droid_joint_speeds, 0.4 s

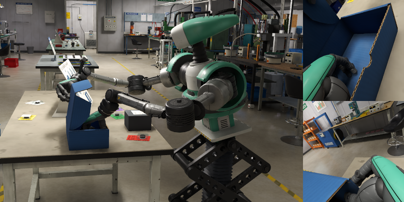R joints 74 44 -49 84 104 -46 31, 654 -82 170, -11 87 -48, 99 15 4, 5, tips 15 25 124, 23 44 124, 6 46 124, -9 41 57, -22 41 52. L joints 88 41 -80 106 60 -60 30, 552 35 17, 1 0 -100, -79 62 0, 52, tips 15 -13 124, 24 -80 125, 6 -80 125, -10 -40 66, -22 -39 59. Torso joints 155. Base. Camera 706 1524 494, -25 -95 -20, -97 25 3

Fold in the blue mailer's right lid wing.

[-0.06, 0.10, 0.06, 0.07, 0.06, -0.02, -0.04, 0.85, 0.000, -0.015, 0.001, 0.004, 0.016, 0.000, 0.001, 0.015, 0.000, 0.000, 0.000, 0.000, 0.000, 0.000, 0.000, 0.00, 0.00, 0.00, 0.00, 0.00, 0.00, 0.00, 0.62, 0.000, 0.000, 0.000, 0.000, -0.001, 0.003, 0.000, 0.000, 0.000, 0.000, 0.000, 0.000, 0.000, 0.000, 0.000, 0.000, 0.000, 0.000, 0.000]
